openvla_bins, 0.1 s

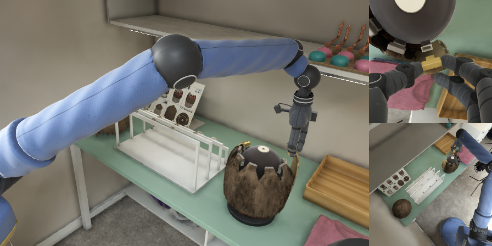R 388 89 1016, 4 87 49, 50 -45 74, 20, tips 0 -22 176, 15 24 178, -15 17 176. Base. Camera 850, 5 -88 -47

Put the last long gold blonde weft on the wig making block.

128 128 128 129 128 129 8 128 128 128 128 128 128 128 128 128 128 128 128
